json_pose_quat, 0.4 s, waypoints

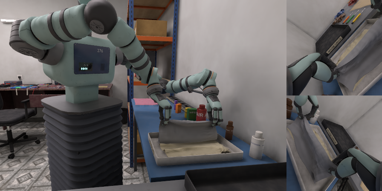R 456 72 96, 0 -1 -100, 92 -40 0, 0, tips 12 34 104, 17 46 105, 4 46 105. L 598 224 85, 0 0 -100, -72 69 0, 0, tips 13 -37 102, 17 -49 105, 4 -49 104. Base. Camera 738 -409 308, -61 77 -19, 78 63 1
{"right": {"position": [0.456, 0.072, 0.096], "rotation": [0.003, 0.837, 0.548, -0.001], "gripper": 0.000, "thumb": [0.012, 0.034, 0.104], "index": [0.017, 0.046, 0.105], "middle": [0.004, 0.046, 0.105]}, "left": {"position": [0.598, 0.224, 0.085], "rotation": [0.001, -0.392, 0.920, 0.001], "gripper": 0.000, "thumb": [0.013, -0.037, 0.102], "index": [0.017, -0.049, 0.105], "middle": [0.004, -0.049, 0.104]}, "base": [0.000, 0.000, 0.000]}

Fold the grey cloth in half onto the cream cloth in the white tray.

{"right": {"position": [0.474, 0.054, 0.073], "thumb": [0.014, 0.045, 0.099], "index": [0.017, 0.038, 0.102], "middle": [0.004, 0.043, 0.104]}, "left": {"position": [0.613, 0.210, 0.064], "rotation": [0.002, -0.392, 0.920, 0.001], "thumb": [0.014, -0.045, 0.099], "index": [0.017, -0.042, 0.102], "middle": [0.004, -0.048, 0.103]}}
